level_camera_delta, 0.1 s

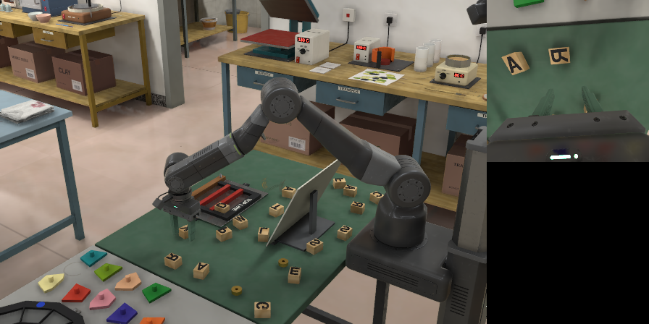R -204 952 1484, 0 100 1, -82 0 57, 54. Base. Camera 1024, -1 43 90, 100 2 0

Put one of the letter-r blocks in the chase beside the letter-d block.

R478502455499500500500 B500500500
